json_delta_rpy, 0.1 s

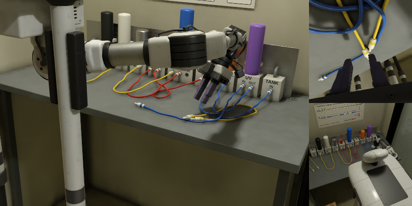R 589 -285 68, -43 26 -87, -52 -85 1, 30. Base. Camera -470 -717 479, 81 46 -36, 51 -86 4

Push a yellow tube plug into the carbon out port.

{"arm": {"position": {"x": -2.0, "y": 0.7, "z": -1.2}, "rotation": {"roll": 0.2, "pitch": 0.1, "yaw": 1.0}}}
